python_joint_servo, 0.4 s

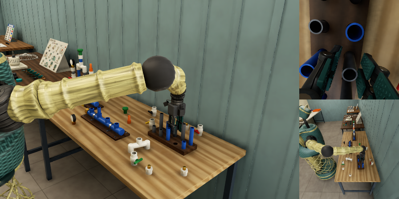R joints 116 50 43 88 -71 -65 -42, 810 -440 73, 0 0 -100, 93 -36 0, 37. Torso joints 540. Base. Camera -257 -1084 720, 74 57 -36, 62 -78 3
arm.servo_j([2.018, 0.877, 0.752, 1.532, -1.246, -1.134, -0.739])
arm.gripper.move(0.037)
torso.move(0.540)
base.move(0.000, 0.000, 0.000)

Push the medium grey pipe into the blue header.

arm.servo_j([2.016, 0.875, 0.752, 1.530, -1.245, -1.131, -0.740])
arm.gripper.move(0.000)
